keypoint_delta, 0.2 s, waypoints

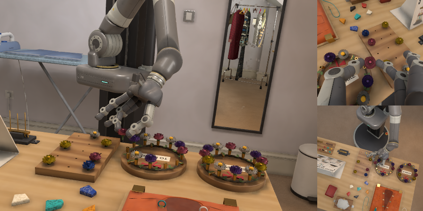R -75 350 934, -45 74 -50, -76 -2 65, 29, tips 0 -27 176, 30 95 176, 0 25 178, -30 106 172. Camera 453, 2 28 96, 100 -8 0

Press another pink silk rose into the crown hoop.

R515509496491500508513501489t500511497i500499500m500482494r500500500
